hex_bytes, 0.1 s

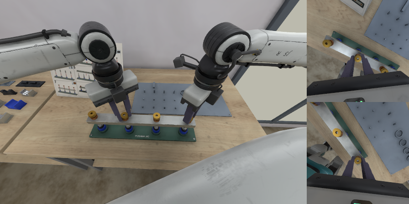R 135 348 219, 0 100 0, 71 0 70, 26. L -111 349 229, 0 100 0, 83 0 56, 27. Base. Head -20 50. Camera 480, 0 77 64, 100 0 0

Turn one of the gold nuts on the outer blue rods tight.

800800800800800800E5D800800800800800800E62800800800800800
